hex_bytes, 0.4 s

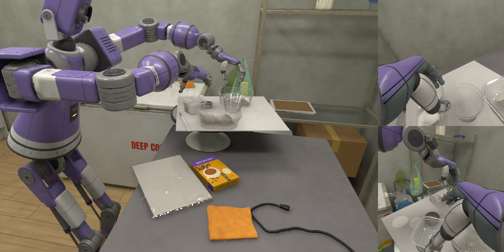R 21 340 1069, -6 84 53, 88 -21 44, 96, tips 15 -12 123, 21 106 124, 4 106 125, -13 107 122. L 203 348 1158, 12 93 -34, -98 17 10, 38, tips 15 -21 124, 21 -73 126, 4 -74 126, -12 -74 122. Camera 627, 0 44 90, 100 -1 0

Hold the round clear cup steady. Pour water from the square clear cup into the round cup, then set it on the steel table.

7FA83584D8118267C70008008008008008008008008008008008008009268238168B89D59589A9800800800800800800800800800800800800
